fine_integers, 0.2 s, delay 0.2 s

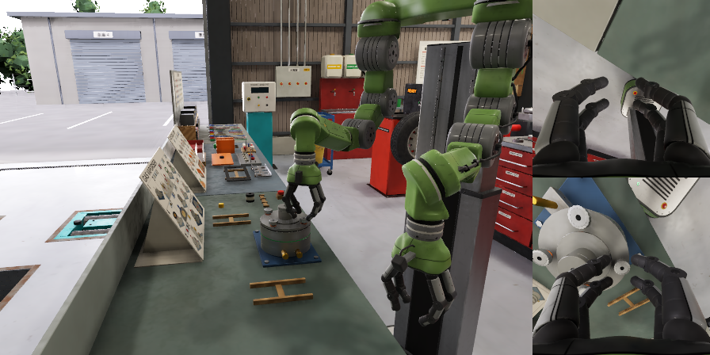R 466 -69 134, 0 0 -100, -55 84 0, 27, tips 19 -22 147, 18 22 146, -18 22 147, -18 -21 146. L 515 355 99, -1 0 -100, 18 -98 0, 37, tips 19 27 146, 18 -26 147, -18 -26 147, -18 27 146. Base. Camera 1040 719 519, -48 -83 -28, -87 50 -1
46615,-6928,13372,8959,-30076,53,2732,1869,-2164,14659,1842,2169,14628,-1842,2184,14678,-1842,-2129,14647,51525,35461,9866,31264,2795,-130,3721,1862,2696,14638,1842,-2625,14670,-1842,-2646,14651,-1842,2675,14628,0,0,0

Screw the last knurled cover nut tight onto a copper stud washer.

46450,-6850,13465,21864,-22564,27,2727,1872,-2115,14632,1842,2135,14622,-1842,2182,14683,-1842,-2219,14676,51371,35454,9989,31256,2797,-93,3754,1866,2681,14636,1842,-2694,14648,-1842,-2655,14646,-1842,2682,14622,32,-12,-1
